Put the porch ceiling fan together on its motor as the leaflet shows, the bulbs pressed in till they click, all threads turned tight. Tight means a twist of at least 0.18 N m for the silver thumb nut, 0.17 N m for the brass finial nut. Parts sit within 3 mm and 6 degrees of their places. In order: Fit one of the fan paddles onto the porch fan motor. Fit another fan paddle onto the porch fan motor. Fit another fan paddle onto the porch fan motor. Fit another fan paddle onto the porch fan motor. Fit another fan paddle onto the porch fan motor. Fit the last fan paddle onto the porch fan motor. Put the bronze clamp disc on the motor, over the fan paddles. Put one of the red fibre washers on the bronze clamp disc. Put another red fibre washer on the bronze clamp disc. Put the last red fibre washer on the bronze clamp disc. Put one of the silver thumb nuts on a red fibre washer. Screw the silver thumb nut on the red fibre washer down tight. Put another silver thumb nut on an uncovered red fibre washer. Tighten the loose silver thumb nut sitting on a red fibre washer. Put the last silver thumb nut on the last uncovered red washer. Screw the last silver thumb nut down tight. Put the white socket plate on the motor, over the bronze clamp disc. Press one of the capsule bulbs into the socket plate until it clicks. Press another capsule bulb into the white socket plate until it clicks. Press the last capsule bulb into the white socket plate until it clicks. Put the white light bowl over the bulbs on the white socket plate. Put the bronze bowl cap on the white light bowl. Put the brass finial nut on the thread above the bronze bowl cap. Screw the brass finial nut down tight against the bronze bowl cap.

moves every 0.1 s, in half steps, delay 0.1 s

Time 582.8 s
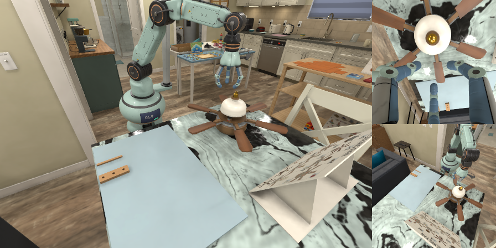C535 R546579438500600500486500401060t500462646i533519647m467519647e471507482

R393484451499454502500
R393486451499454502500
R393486451500454502500
R393486451500454502500
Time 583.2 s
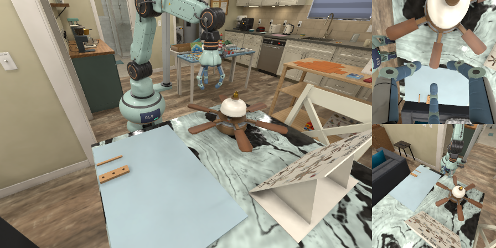C535 R522576428501600500522500402060t500462646i533519647m467519647e456500484

R397486452499456502500
R412488461499464502500
R430492468499472502500
R463496483499484502500
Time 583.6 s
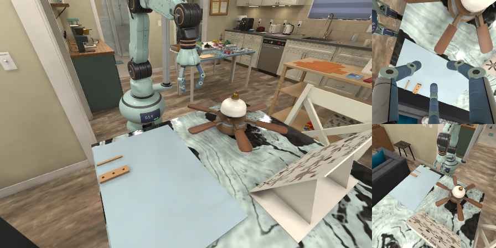C535 R500573419501600500552500414060t500462646i533519647m467519647e447496486

hold
R502500500
hold
R500500500500500500500
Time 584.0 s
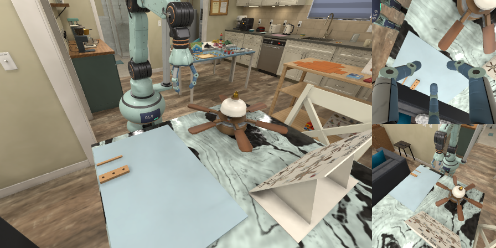C535 R495572417500600500558500418060t500462646i533519647m467519647e445496486

hold
hold
hold
hold
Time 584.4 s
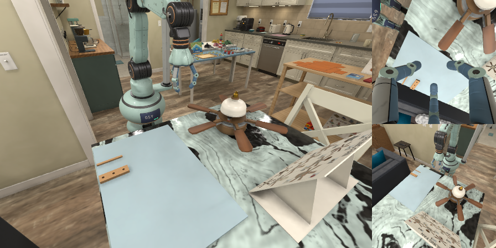C535 R495572417500600500558500418060t500462646i533519647m467519647e445496486

hold
hold
hold
hold
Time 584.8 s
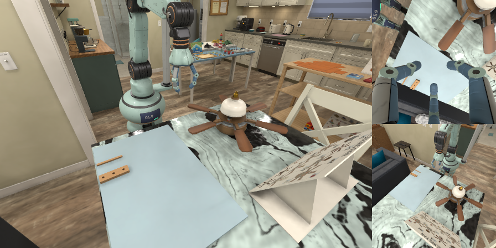C535 R495572416500600500558500418060t500462646i533519647m467519647e445496486

done
